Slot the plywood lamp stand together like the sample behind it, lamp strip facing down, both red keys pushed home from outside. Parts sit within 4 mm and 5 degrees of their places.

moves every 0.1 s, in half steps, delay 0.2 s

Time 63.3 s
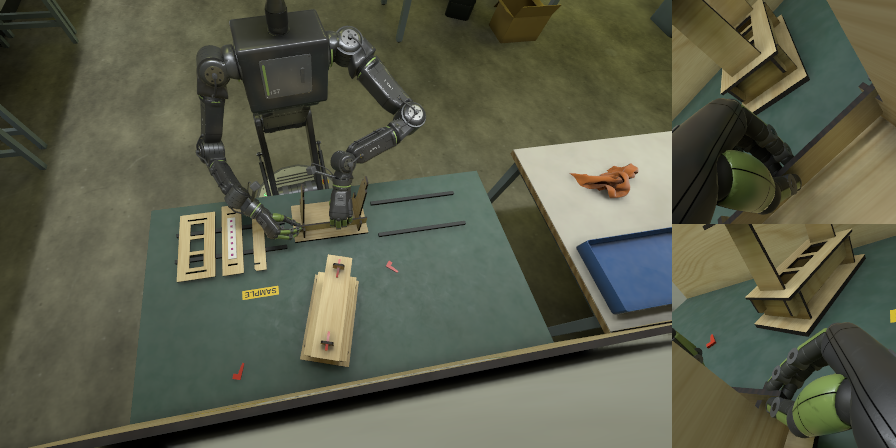C563 R476744369586547517520500402000t516539624i524554626m507554625r489543556l478542551e389740447 L509745376499600493503507600000t515462624i520446625m503448625r487451621l472450609e569696451

hold
R498504501
hold
hold
hold
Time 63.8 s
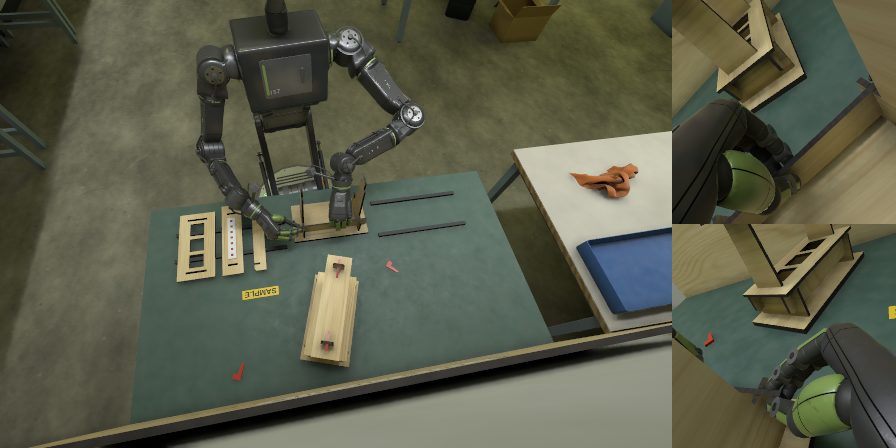C563 R475746369586547517520500402000t516539624i524554626m507554625r489543556l478542551e389740447 L509746376499600493503507600000t515462624i519446625m503448625r487451621l472450609e569696451

Rt502519492i497489495m499493496 Lt500483493i500512495m501505497r500501499
Rt500507498i499496499m500498499 Lt500494498i500504498m501502499r500501500
Rt500499500i500501500m500501500 L500500502t500501500i500499500m500499500r500499500l500499500
Rt500497500i500503500m500503500 Lt500503500i500497500m499497500r500497500l500496500
Rt500495500i500505500m500505500 Lt500505500i500495500m499495500r500495500l499495500
Rt499484500i502519500m500517500r500498504l501498503 Lt500511500i500487500m500486500r500483501l499485500
Rt499476500i500520500m500523500r500499504l500499503 Lt500508500i501490500m501488500r500486500l500488500
Rt499481500i500519500m499519500r500498507l500499504 Li501495500l500491500
Ri499510499 Lt501500500m501498500r500497500l501494500
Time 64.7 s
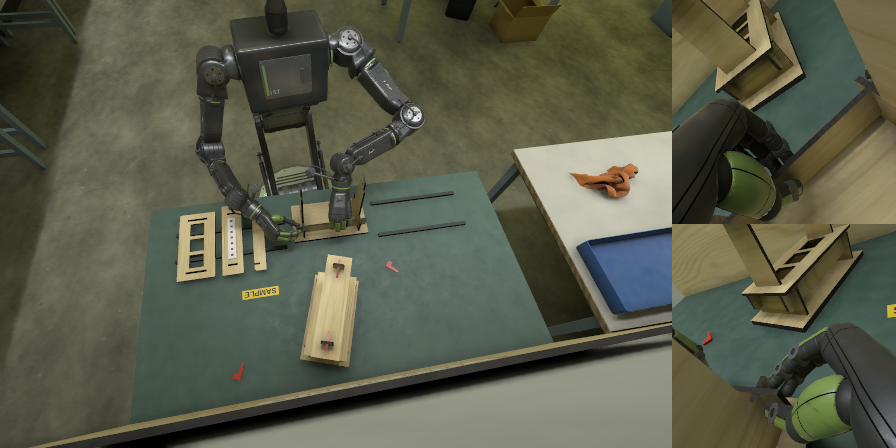C563 R475747369586548517520500402016t516531625i524562626m507562625r490542557l478542552e389740448 L509747376499600493503507600014t514469624i519439625m503441625r487443622l471443609e569697451

Rr500499505l501498504 L500498502
Rr500500502
Rr500500502l501499503
hold
L500496502
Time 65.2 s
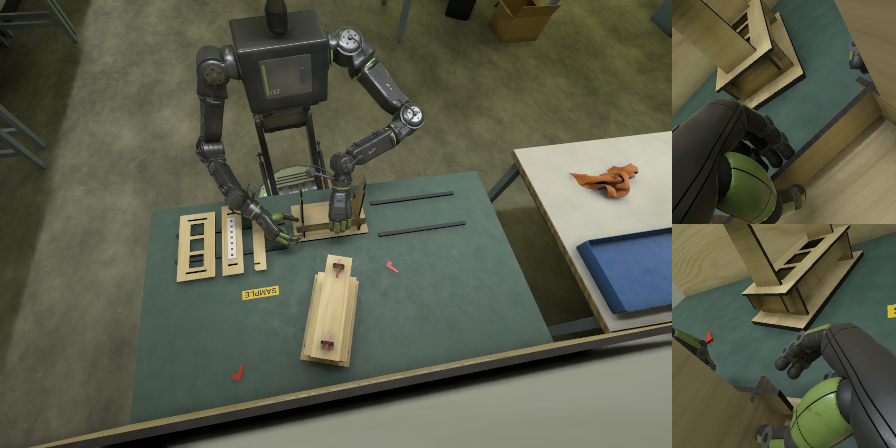C563 R475746369586548517520500402054t515512625i524581625m506581625r490540566l479539559e389740448 L509747376499600493503507600024t515473624i520433625m504434625r487434622l472431609e569697451

R500496502
R498492501 L500492502
R496488501 L500488502
R490480499 L500476502
R482472499498498501500l500500501 L501464502
R476466498495494503500 L503446503501498502500
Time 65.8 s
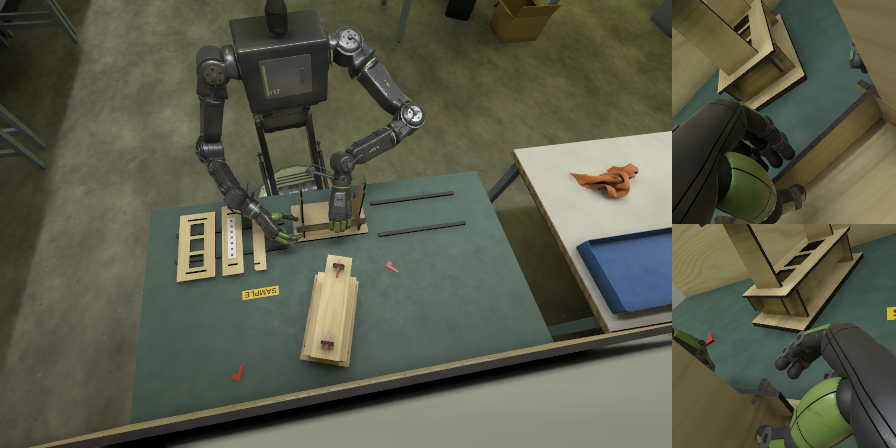C563 R475745369586548517520500402054t515512625i524581625m506581625r490540566l479539559e389740447 L509745376499600493503507600024t515473624i520433625m504434625r487434622l472431609e569696451

R476470498492488506500 L507434504503494505500e510468494
R476480496487480509500 L513424505506488508500e514460495
R479490495482474512500 L520422511509482513500e515462500
R481494495480472513500 L528418513510476517500e515464504
R481496495480470513500 L533416517511472519500e515466506
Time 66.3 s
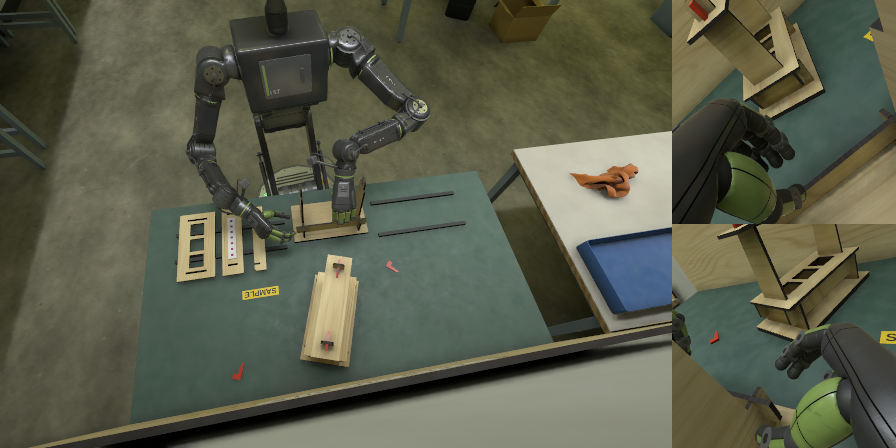C563 R468739367581554523531494405054t515512625i524581625m506581625r490540566l478539560e383736442 L511729376495600496496504600024t515473624i520433625m504434625r487434622l472431609e571689450

R481498495480470515500 L535414517513470520500e515464506
R481498495480470515500 L533414517513470520500e512462503
R481498495480470515500 L533416517513470520500e510462502
R481498495480470513500 L535418517513472520500e513462507
R482498497480470513500 L539422516512478524500e515470514
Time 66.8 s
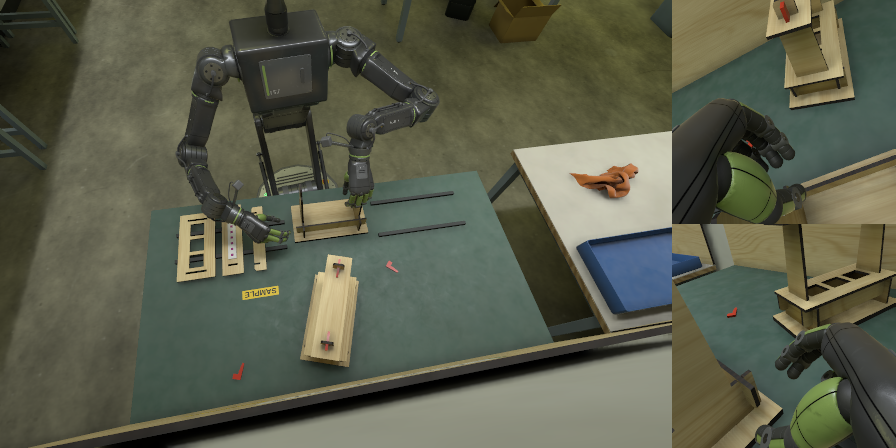C563 R462739366564570532559482421054t515512625i524581625m506581625r490540566l478539560e378729431 L519705381476597504468488594024t515473624i520433625m504434625r487434622l472431609e576678452

R482498497480472515500 L542426515510482527500
R481496495480472515500 L545434516507488531500
R480498497480470515500 L550440515506494534500
R482498497480470515500 L552446513503498538500
R482498497480470513500 L551448511501500537500
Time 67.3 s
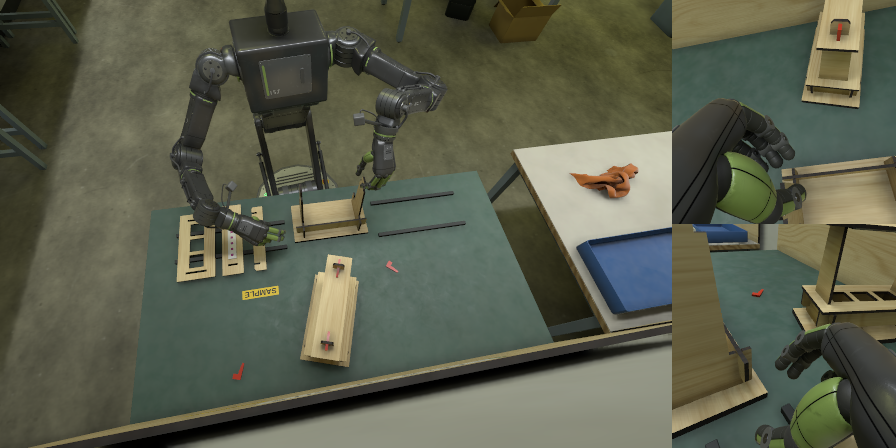C563 R457739364547582533578478442054t515512625i524581625m506581625r490540566l478539560e378724425 L528687384453588506460473587024t515473624i520433625m504434625r487434622l472431609e580673457

R482498497480470513500 L551446511501500537500
R480498497480472515500 L550446513503498538500
R480498497480472515500 L546452512502498533500
R480498497480470513500 L537460509501500529500
R480498499480470513500 L525472506501500521500
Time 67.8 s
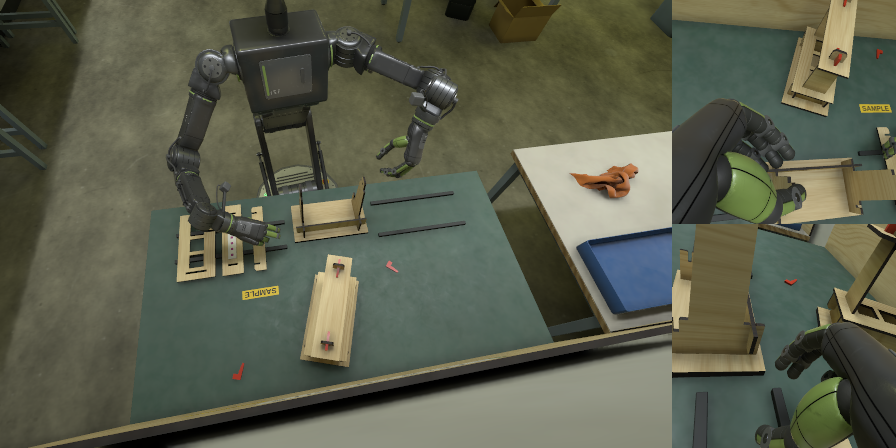C563 R451740363527593526593482470054t515512625i524581625m506581625r490540566l478539560e378718418 L541672387426567506470459586024t515473624i520433625m504434625r487434622l472431609e585673466

R480500499480470515500 L515482506501500513500
R480500499480470515500 L507490504
R480500499480472513500 L501494502
R482504499482474514500
R484512500482476512500
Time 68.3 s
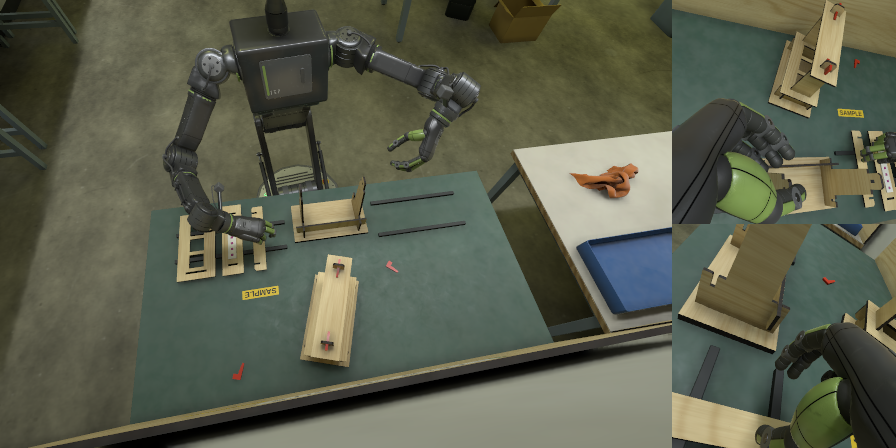C563 R445740361508599513600492500054t515512625i524581625m506581625r490540566l478539560e378713414 L546667388417556506476455586024t515473624i520433625m504434625r487434622l472431609e586674468

R487522501487482509500
R491528502492488506500
R496526501
R498520501498498500500
R500512502
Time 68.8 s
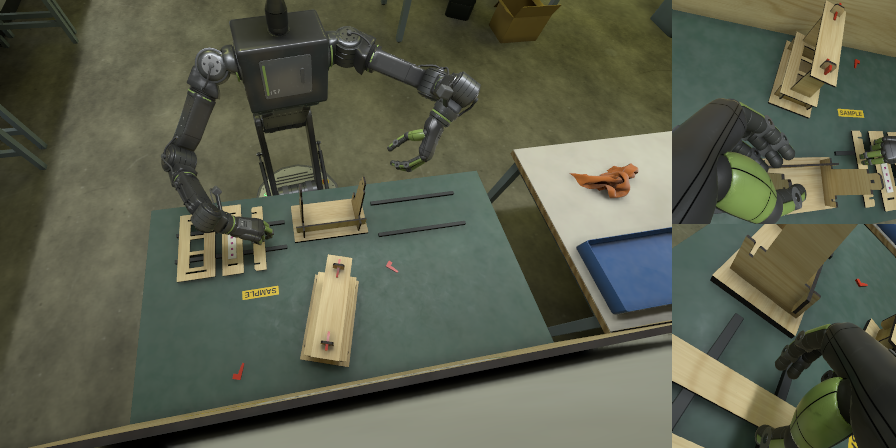C563 R441746361499600501599501517054t515512625i524581625m506581625r490540566l478539560e378712413 L546667388418556506476455586024t515473624i520433625m504434625r487434622l472431609e586673468

hold
hold
hold
R498502501t500504499i500498500m500498499l501500499
R498508501t500508499i500496500m500496499r500501498l501500498
R498516501t500501500i500499500m500499500r501500500l501500500
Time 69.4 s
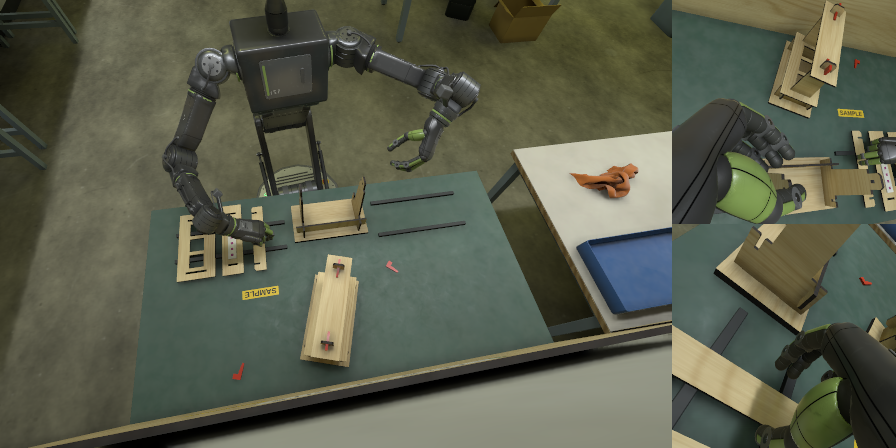C563 R441749360499600501598501518053t515513625i524581625m506581625r490540566l478539560e378713414 L546667388418556506476455586024t515473624i520433625m504434625r487434622l472431609e586673468

R498520501t500497500r500500501l500500501
R498524501
R498526501t500504500i500495500m500495500
R500520502t500505500i500495500m500495500
R500512502t500505500i500495500m500495500
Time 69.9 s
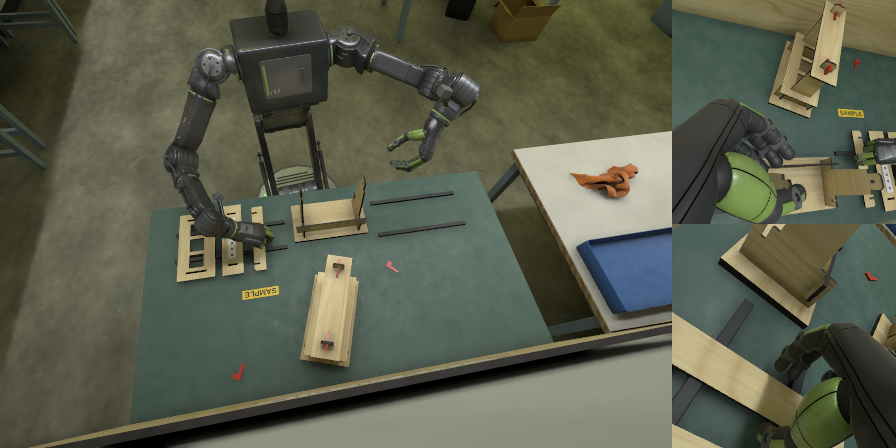C563 R441754360499600501598501517051t515514624i524580625m506579625r490540566l479539560e379714414 L546667388418556506476455586024t515473624i520433625m504434625r487434622l472431609e586673468

Rt500504500i500495500m500495500
R498502501t500504500
hold
Ri499500500m500499500r500500499
R500498502t501507499i499498500m500497499r500500497l501500498
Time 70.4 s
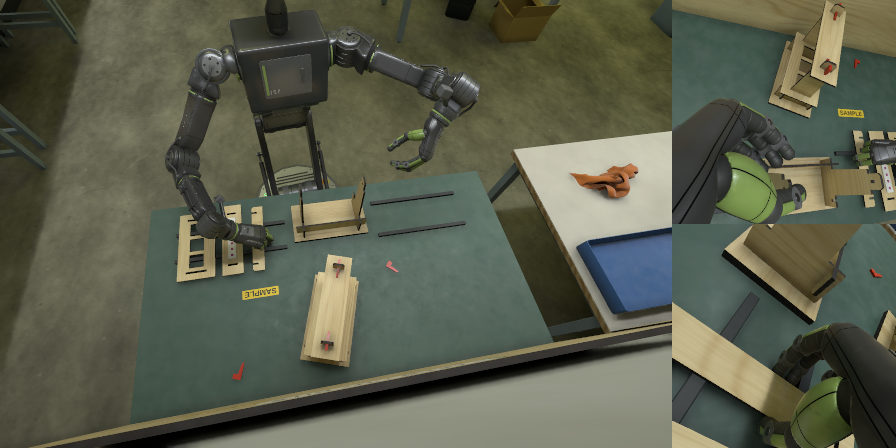C563 R441757360499600501598501517038t515519624i524572625m506572625r490540566l478539560e379715415 L546667388418556506476455586024t515473624i520433625m504434625r487434622l472431609e586673468

Rt501511498i499496499m500496498
Rr500500497l501500497
Rt500511498i500494499m500494499r500500497
Rr500500497l501500497
Rr500500497
Rr500500497l500500498 L498498501
R500494502r500501497l500500498 L495500495501500496500
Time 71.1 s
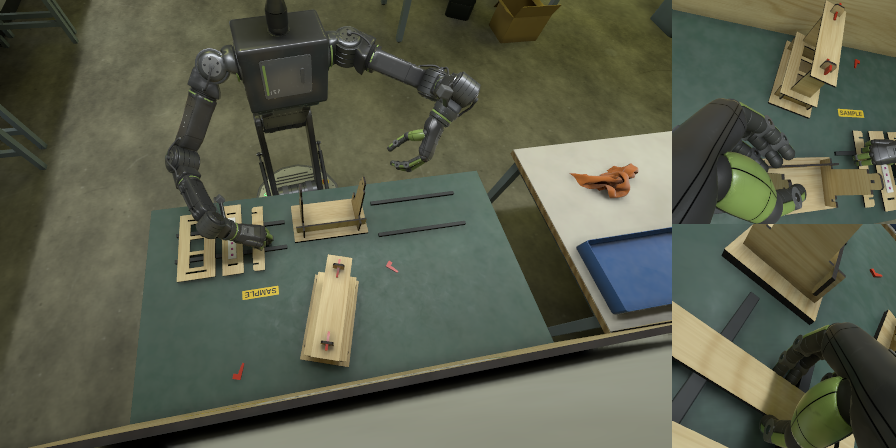C563 R441757360499600501598501517036t515521624i524572625m506572625r490540562l479539556e379715415 L546667388418556506476455586024t515473624i520433625m504434625r487434622l472431609e586673468

R500486502 L490502483504500493500
R500472502499500498500t501511498r500501498l500501498 L484504467508500484500
R501460502 L477510453512500476500
R509444504497504495500 L471512445513500472500
R519430507496506493500r500501499l500501499 L467516444511500472500
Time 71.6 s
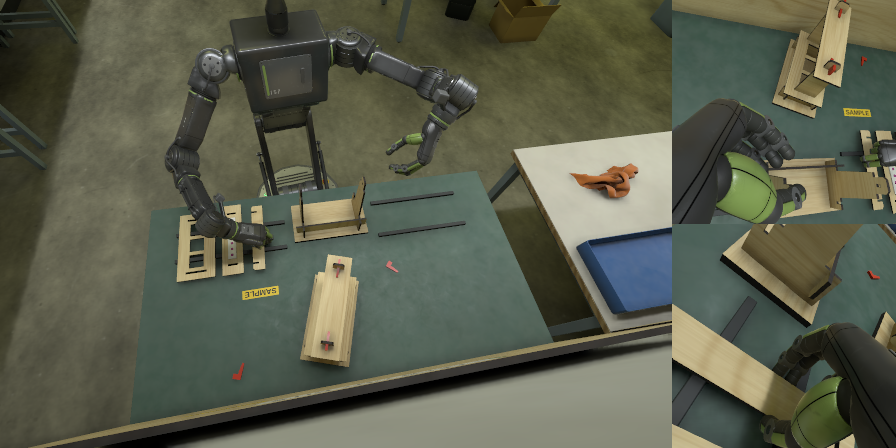C563 R441753361500600500598500517036t515521624i524572625m506572625r490541557l479540552e378714415 L544668383422563509472454584024t515473624i520433625m504434625r487434622l472431609e582669459

R530416510493510488500 L466520456508500475500
R538406512489512485500 L470524472506500483500
R544400515489512485500r499502499l500501499 L478522488504500491500
R545398516490512483500 L485516500
R546398514490514483500 L493508504
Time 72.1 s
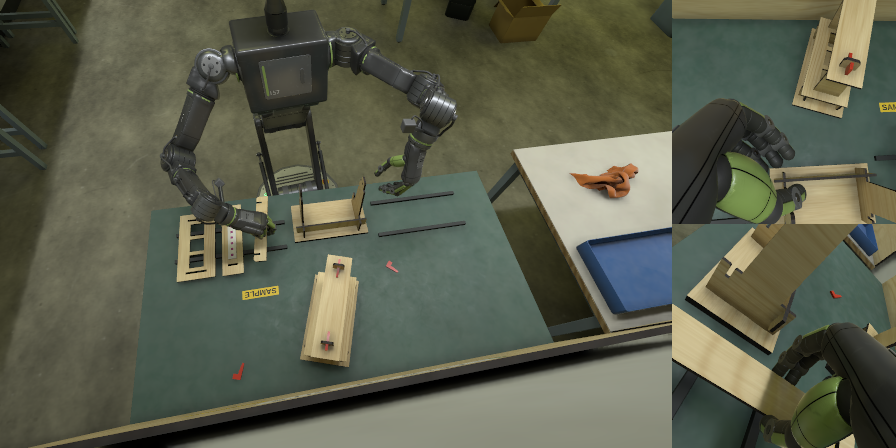C563 R449732362509599493599492510036t515521624i524572625m506572625r490542556l478541551e377712413 L537675371436575516464452580024t515473624i520433625m504434625r487434622l472431609e573665447

R546400514490514483500
R546398514488512482500
R544400513488512482500
R544400513490514483500
R546400514490514483500
